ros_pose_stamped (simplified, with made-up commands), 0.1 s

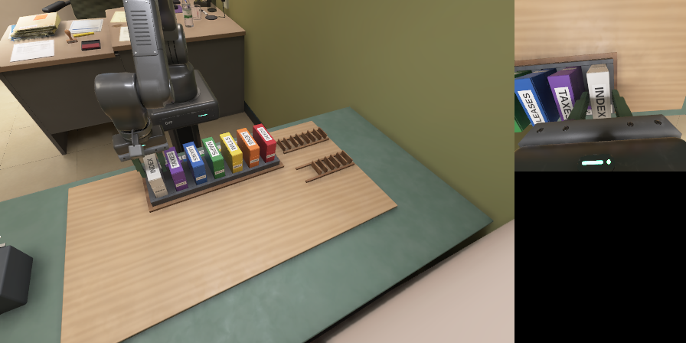R 453 -151 96, 0 0 -100, 3 -100 0, 43. Base. Camera 942 -90 575, -59 31 -75, 42 91 4
pose: {position: {x: 0.4527, y: -0.1507, z: 0.0961}, orientation: {x: 1.000, y: 0.014, z: 0.000, w: 0.002}}
gripper: {position: 0.0427}
base: {forward: 0.0000, left: 0.0000, turn_left: 0.000}

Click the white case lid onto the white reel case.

pose: {position: {x: 0.4529, y: -0.1510, z: 0.1098}, orientation: {x: 1.000, y: 0.014, z: 0.000, w: 0.002}}
base: {forward: 0.0000, left: 0.0001, turn_left: 0.000}
